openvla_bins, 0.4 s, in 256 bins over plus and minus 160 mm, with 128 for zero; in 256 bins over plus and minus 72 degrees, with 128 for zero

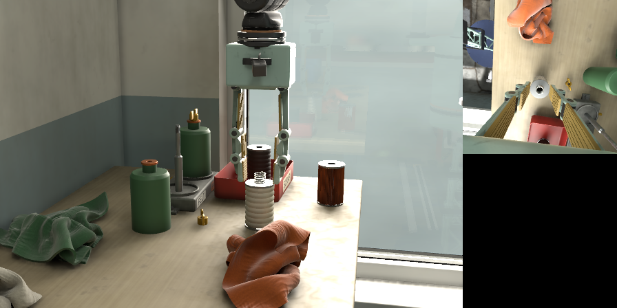R 55 29 1205, 0 97 23, -97 -5 22, 56. Base. Camera 436, 0 -97 -24

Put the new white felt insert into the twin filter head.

128 136 131 128 128 128 116 128 128 128
